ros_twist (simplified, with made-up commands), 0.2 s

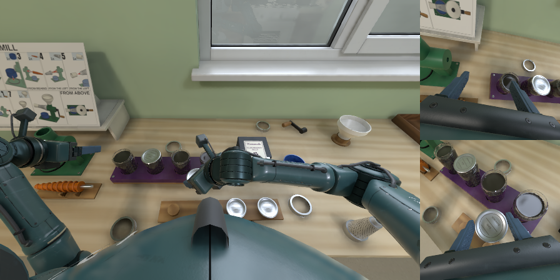R 370 44 123, 39 46 -80, 76 -65 0, 66. L 429 396 185, 69 -8 -72, -11 -99 1, 86. Base. Head 0 47. Camera 109 0 563, 68 0 -73, 0 -100 0

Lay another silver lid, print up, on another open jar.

right_twist: {linear: {x: 0.118, y: 0.056, z: 0.096}, angular: {x: -0.01, y: 0.02, z: -0.38}}
right_gripper: {position: 0.062}
left_twist: {linear: {x: 0.000, y: 0.000, z: 0.000}, angular: {x: 0.00, y: 0.00, z: 0.00}}
left_gripper: {position: 0.086}
cmd_vel: {linear: {x: 0.000, y: 0.000}, angular: {z: 0.00}}
head: {pan: 0.00, tilt: 0.00}
